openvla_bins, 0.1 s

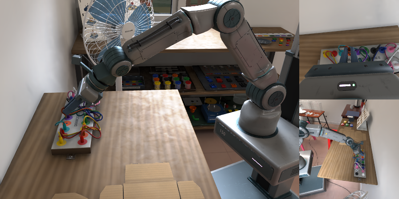R -256 30 870, -72 63 28, -10 -50 86, 9. Camera 545, 2 -87 -50

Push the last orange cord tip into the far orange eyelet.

128 130 129 128 128 128 1
